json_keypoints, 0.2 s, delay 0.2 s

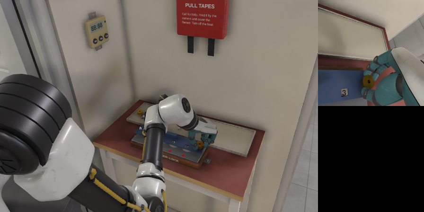R 458 -407 929, 1 1 -100, 62 -79 -1, 19, tips 15 29 124, 25 63 126, 6 63 125, -10 40 58, -21 40 52. Base. Camera -214 -405 1525, 82 16 -54, 15 -99 -6
{"arm": {"points": [456.9, -407.8, 1048.8, 445.6, -391.4, 929.0, 469.5, -421.8, 928.7], "thumb": [14.7, 29.3, 124.3], "index": [24.7, 63.4, 125.7], "middle": [6.3, 62.5, 125.0], "ring": [-9.5, 40.2, 57.9], "little": [-21.2, 40.3, 52.4]}, "base": [0.0, 0.0, 0.000]}

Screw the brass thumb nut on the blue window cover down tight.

{"arm": {"points": [458.8, -407.1, 1050.1, 461.6, -395.3, 930.1, 455.7, -418.6, 930.1], "thumb": [17.8, 46.3, 119.1], "index": [22.3, 52.7, 122.9], "middle": [6.0, 55.5, 122.1], "ring": [-10.0, 41.2, 56.6], "little": [-21.3, 41.7, 50.9]}, "base": [0.0, -0.1, 0.001]}
